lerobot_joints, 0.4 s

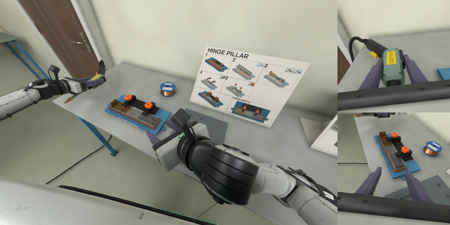R joints 43 13 -66 140 -163 94 43, 356 92 998, 57 58 -58, 72 -70 0, 68. L joints 45 73 -56 63 -23 25 -79, 652 558 952, 92 -21 -34, -22 -98 3, 56. Torso joints 360. Base. Head 12 48. Camera 148 17 1327, 65 13 -74, 20 -98 0
{"right_j1.pos": 43.4, "right_j2.pos": 12.9, "right_j3.pos": -66.2, "right_j4.pos": 140.4, "right_j5.pos": -163.0, "right_j6.pos": 94.0, "right_j7.pos": 43.3, "right_grip.pos": 53, "left_j1.pos": 44.9, "left_j2.pos": 72.5, "left_j3.pos": -56.0, "left_j4.pos": 63.4, "left_j5.pos": -23.3, "left_j6.pos": 24.8, "left_j7.pos": -79.4, "left_grip.pos": 44, "t1.pos": 360.2, "forward.pos": 0.0, "left.pos": 0.0, "turn_left.pos": 0.0, "pan.pos": 11.5, "tilt.pos": 48.0}

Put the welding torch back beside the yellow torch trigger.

{"right_j1.pos": 43.3, "right_j2.pos": 13.0, "right_j3.pos": -66.2, "right_j4.pos": 140.6, "right_j5.pos": -163.1, "right_j6.pos": 94.0, "right_j7.pos": 43.4, "right_grip.pos": 53, "left_j1.pos": 41.6, "left_j2.pos": 67.3, "left_j3.pos": -53.0, "left_j4.pos": 56.3, "left_j5.pos": -23.0, "left_j6.pos": 22.8, "left_j7.pos": -85.5, "left_grip.pos": 36, "t1.pos": 360.5, "forward.pos": 0.1, "left.pos": 0.0, "turn_left.pos": 0.0, "pan.pos": 11.4, "tilt.pos": 48.0}
